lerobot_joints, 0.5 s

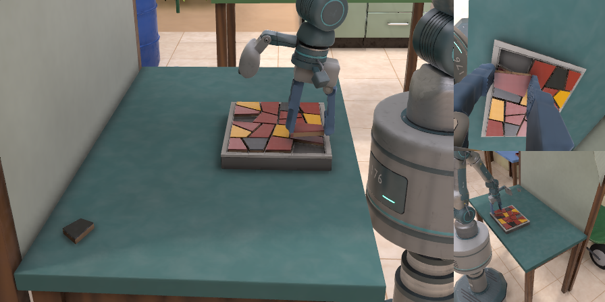R joints 4 5 145 -11 21 118, 364 -42 78, 16 -8 -98, 90 -39 18, 61. Torso joints 140. Base. Camera 870 1006 604, -29 -85 -45, -94 33 -2
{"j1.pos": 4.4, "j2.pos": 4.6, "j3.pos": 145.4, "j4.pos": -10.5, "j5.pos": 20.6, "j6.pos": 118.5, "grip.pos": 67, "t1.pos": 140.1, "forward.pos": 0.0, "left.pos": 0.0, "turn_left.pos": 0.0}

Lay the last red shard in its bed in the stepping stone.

{"j1.pos": -1.1, "j2.pos": 7.8, "j3.pos": 144.2, "j4.pos": -16.1, "j5.pos": 20.3, "j6.pos": 136.2, "grip.pos": 62, "t1.pos": 140.1, "forward.pos": 0.2, "left.pos": 0.0, "turn_left.pos": 0.0}
